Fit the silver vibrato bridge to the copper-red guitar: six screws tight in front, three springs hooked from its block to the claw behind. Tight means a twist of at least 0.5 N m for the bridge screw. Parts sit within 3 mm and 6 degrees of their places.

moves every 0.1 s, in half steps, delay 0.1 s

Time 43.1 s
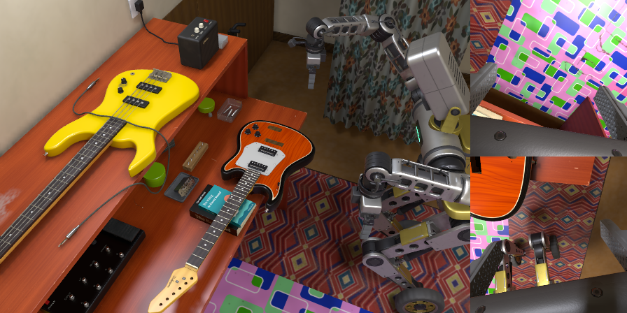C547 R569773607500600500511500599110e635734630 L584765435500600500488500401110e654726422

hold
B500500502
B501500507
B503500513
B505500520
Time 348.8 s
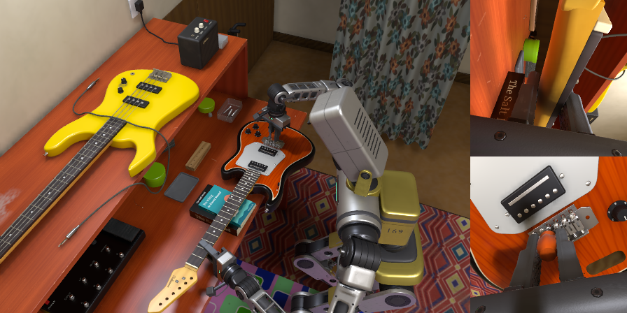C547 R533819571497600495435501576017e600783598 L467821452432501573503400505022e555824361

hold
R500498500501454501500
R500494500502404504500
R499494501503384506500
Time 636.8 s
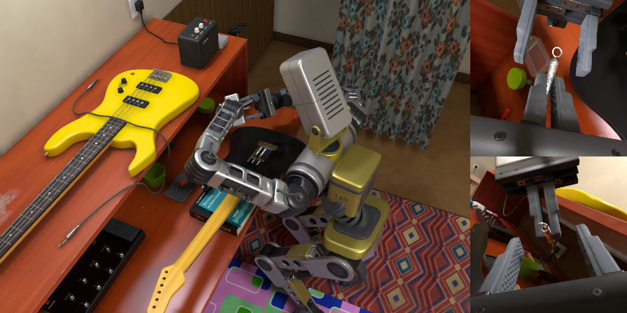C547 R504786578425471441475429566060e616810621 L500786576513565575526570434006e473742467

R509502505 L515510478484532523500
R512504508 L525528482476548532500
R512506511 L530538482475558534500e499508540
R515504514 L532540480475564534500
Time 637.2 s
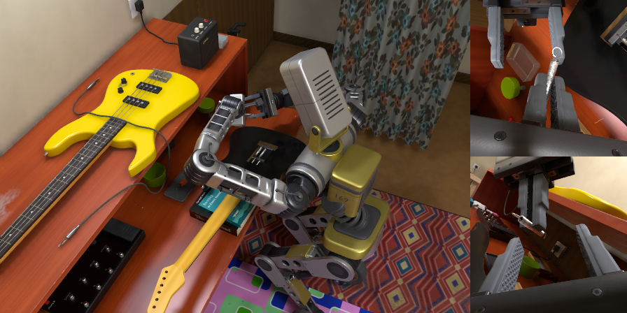C547 R506786579425471441475429566060e619809621 L503788572517575564501565424006e472744468

R519506520 L533540482477566531500
R520506532 L532540483477568525500
R520502543 L530538482477570522500
R520500546 L532536480479572516500e510518558
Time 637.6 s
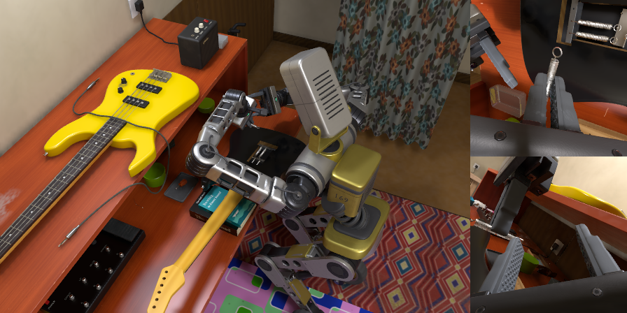C547 R510788585425471441475429566060e623806620 L510797568525590535444543429006e472747479

R517500540 L532536480479574511500e512520558
R516500542 L530536482480574506500e514526562
R519500550 L530536482482574502500e515532560
R519500550 L532536480481574497500e520534561
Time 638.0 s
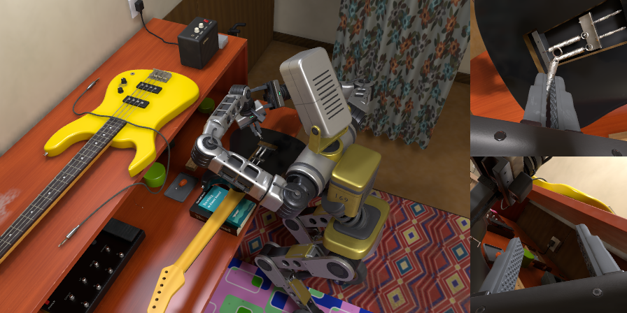C547 R514787594425471441475429566060e627802621 L516804564529595509414530460006e475752492

R516500545 L530534482483574492500e522536559
R516500539 L530534482482574487500e525540558
R514500538 L529532480481572482500
R511500529 L523534483485558484500
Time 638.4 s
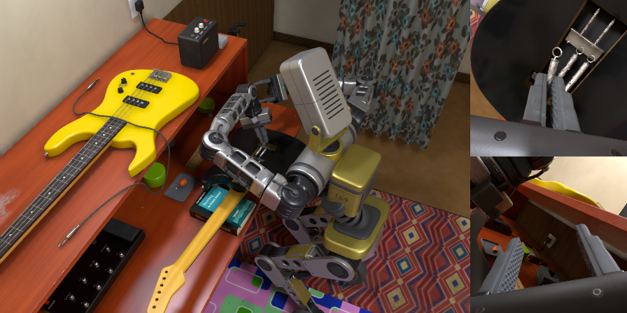C547 R518787605425471441475429566060e629798621 L524813559531592475407535514006e479761505

L512538487493534490500
L502538491497516494500
L500534494
L497524497
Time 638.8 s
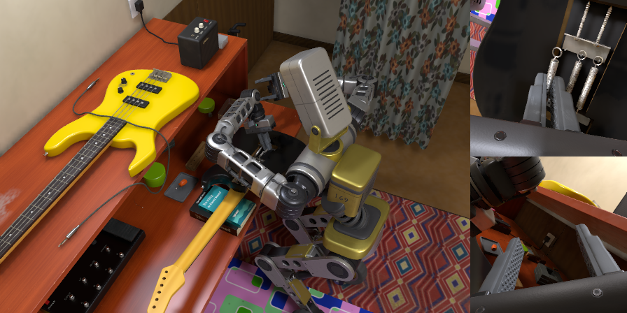C547 R519788608425471441475429566060e630797621 L526821557531587462416543532006e482769511

hold
L500502500
hold
hold
L500502500500498500500
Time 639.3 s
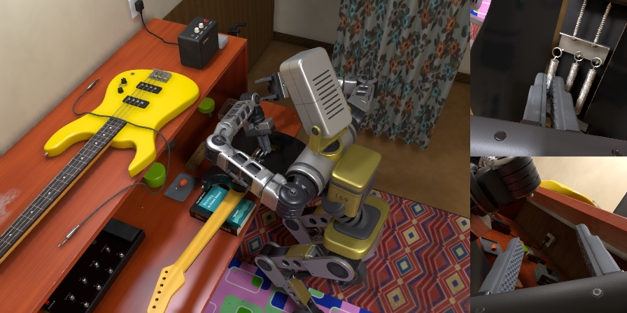C547 R519787607425471441475429566060e630797621 L526823556530588462416543532006e482770511

L501504499
hold
L500504500
L499504499
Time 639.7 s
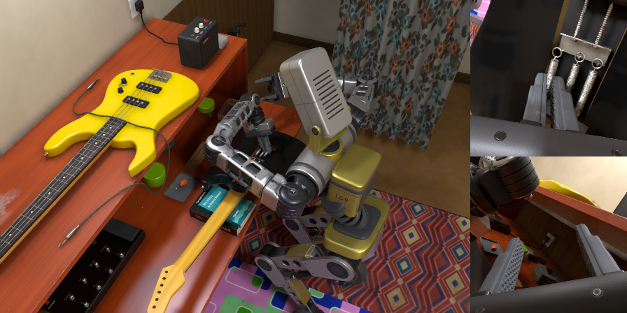C547 R519787607425471441475429566060e630797621 L526824556531588463416543532006e481771511

L499504499
L500504500
L500504500
hold
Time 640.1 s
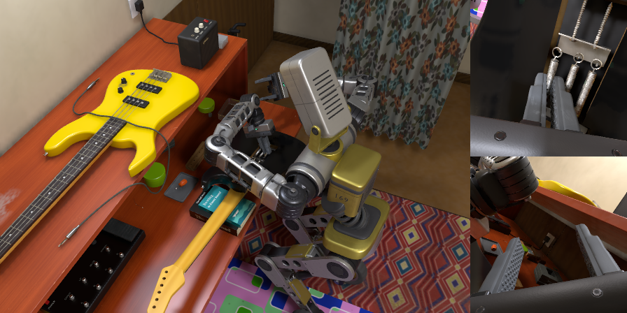C547 R519787607425471441475429566060e630797621 L526825556531588463416543532006e481771510

hold
hold
L500500500501500501510
L500500500501500501505
hold
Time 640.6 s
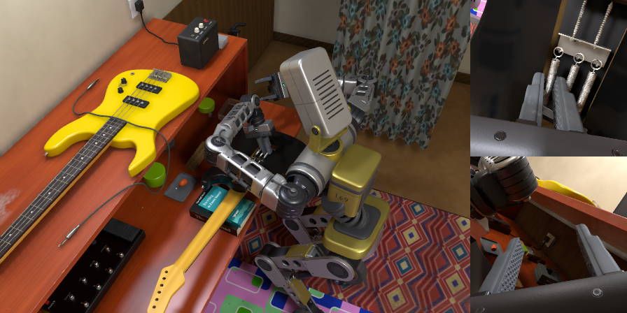C547 R519787607425471441475429566060e630797621 L526825556531588463416543532016e481771510

hold
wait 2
L501500499
hold
L500498500
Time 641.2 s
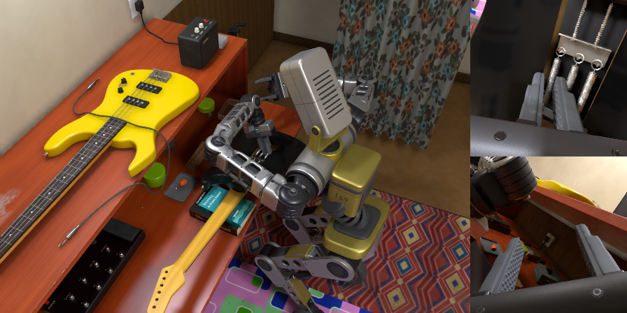C547 R519787607425471441475429566060e630797621 L526825556530588463415542532011e481771510

L497494503
L497492503501500499500
L497494503504500496500
L497496503506500497500e495492493
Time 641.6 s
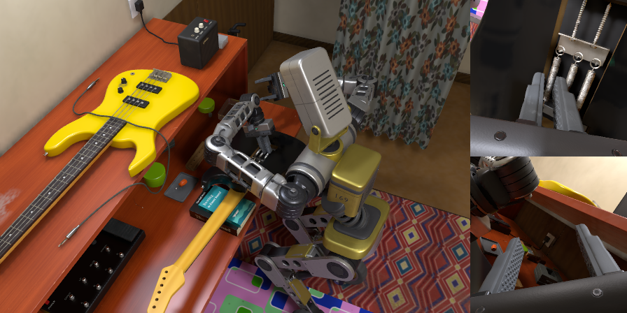C547 R519787607425471441475429566060e630797621 L526824556531588464416543532011e481771510

hold
hold
hold
L500500500501500499488
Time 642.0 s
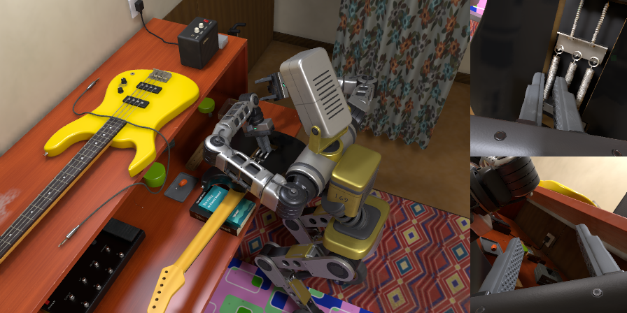C547 R519788607425471441475429566060e630797621 L526823557532588466416543533011e480770509

hold
hold
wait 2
L500502500
L500504500
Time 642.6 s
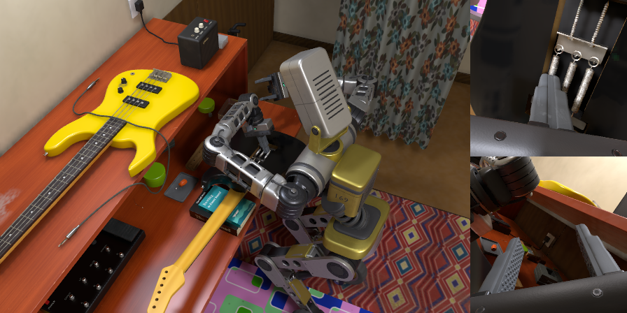C547 R519787607425471441475429566060e630797621 L526823557532588466416543533000e480770509

L499508499
L500512497
L500514497
L499512499
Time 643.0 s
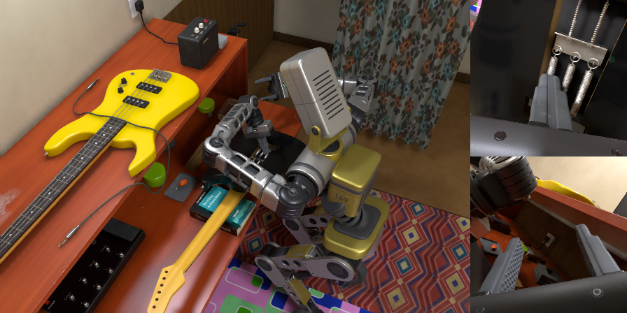C547 R519787607425471441475429566060e630797621 L526825556532588466416543533000e480771509

L497516497
L497518497
hold
hold
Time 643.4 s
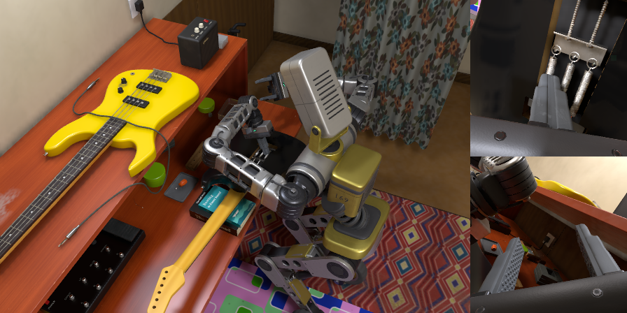C547 R519787607425471441475429566060e630797621 L526825556533588467417544534000e479772508

L500510497497500503500
L500502497
L500492500
L501484501
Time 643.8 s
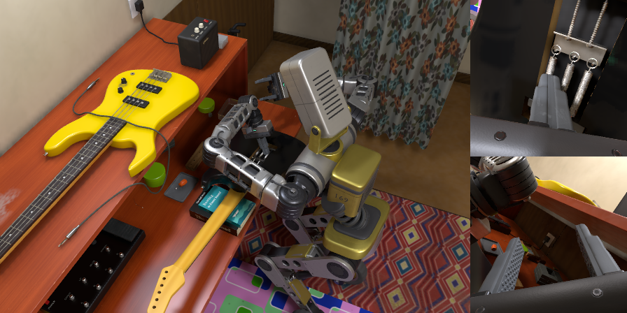C547 R519788608425471441475429566060e630797621 L525825556533588466416544533000e480772509

L503484503
hold
hold
hold
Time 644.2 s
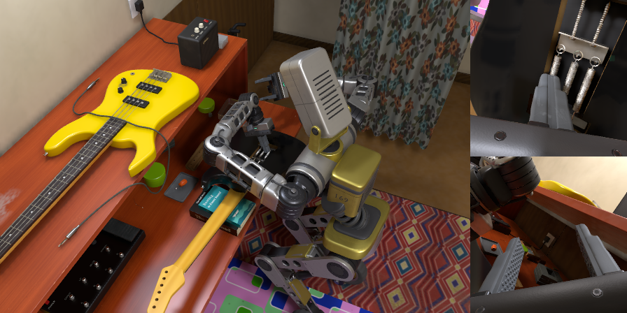C547 R519787607425471441475429566060e630797621 L526823557532588466416543533000e480770509

L499504499
L499508499
L499512499
L499514499
L499512499
